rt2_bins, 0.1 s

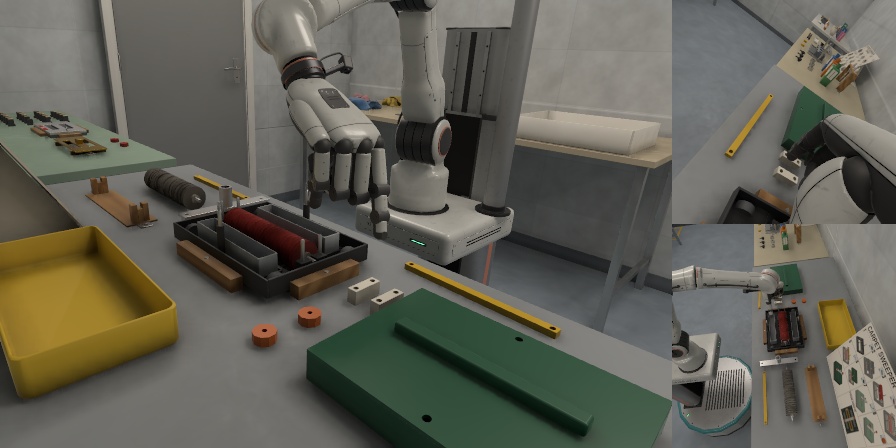R 554 224 919, -1 -2 -100, 6 100 -2, 89, tips 21 -8 177, 22 144 178, 9 62 106, -14 57 94, -30 55 85. Camera 1016 686 1145, -65 -67 -35, -73 68 4

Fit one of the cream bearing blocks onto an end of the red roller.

0 130 133 127 128 127 115 116 128 130 128 128 124 129 128 128 128 128 128 128 128 128 128
